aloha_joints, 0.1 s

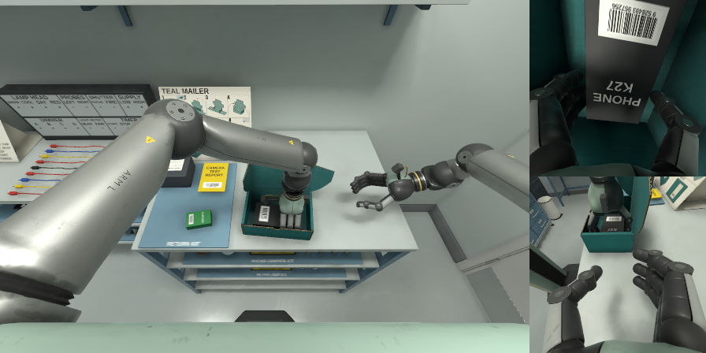R joints 53 64 -69 73 -65 50 98, 504 -306 979, 1 88 -47, 100 -1 0, 44, tips 0 -32 145, 23 30 146, 0 30 146, -23 30 147. L joints 88 -10 -121 74 -61 6 -7, 484 -85 875, 0 1 -100, 100 -4 0, 96, tips 0 57 145, 23 -56 147, 0 -56 146, -23 -55 147. Torso joints 839. Base. Head 0 52. Camera 131 -4 1559, 61 0 -79, 0 -100 0
[1.528, -0.167, -2.110, 1.285, -1.057, 0.097, -0.124, 0.76, 0.000, 0.057, 0.145, 0.023, -0.056, 0.147, 0.000, -0.056, 0.146, -0.023, -0.055, 0.147, 0.921, 1.109, -1.203, 1.276, -1.141, 0.879, 1.714, 0.35, 0.000, -0.032, 0.145, 0.023, 0.030, 0.146, 0.000, 0.030, 0.146, -0.023, 0.030, 0.147, 0.839, 0.000, 0.000, 0.000, 0.000, 0.908]

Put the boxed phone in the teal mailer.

[1.544, -0.160, -2.096, 1.304, -1.071, 0.103, -0.115, 0.65, 0.000, 0.043, 0.146, 0.023, -0.050, 0.148, 0.000, -0.048, 0.147, -0.023, -0.048, 0.148, 0.921, 1.109, -1.203, 1.277, -1.141, 0.879, 1.715, 0.35, 0.000, -0.032, 0.145, 0.023, 0.031, 0.147, 0.000, 0.030, 0.147, -0.023, 0.030, 0.147, 0.839, 0.000, 0.000, 0.000, 0.000, 0.908]
